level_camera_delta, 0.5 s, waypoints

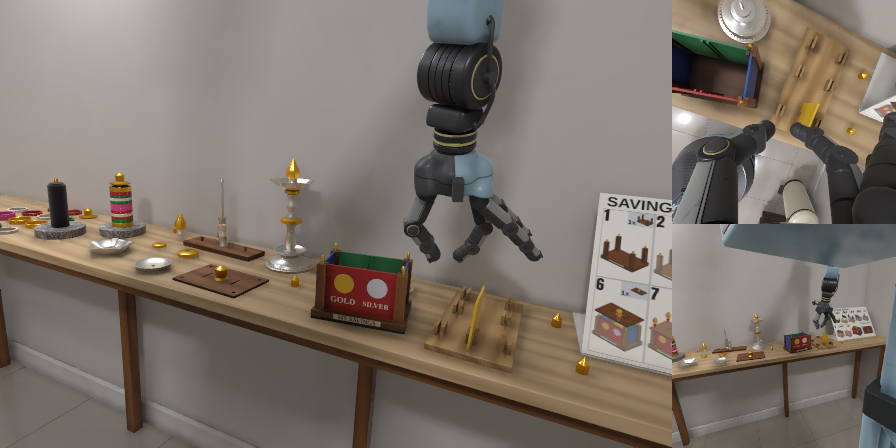R 196 190 663, 14 95 28, 99 -10 -13, 19, tips 0 -24 176, 30 125 157, 0 18 178, -30 124 157. Base. Camera 363, 1 23 97, 100 -6 0

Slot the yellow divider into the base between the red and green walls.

R557515508508537497497t500504500i500499500m500500500r500501499
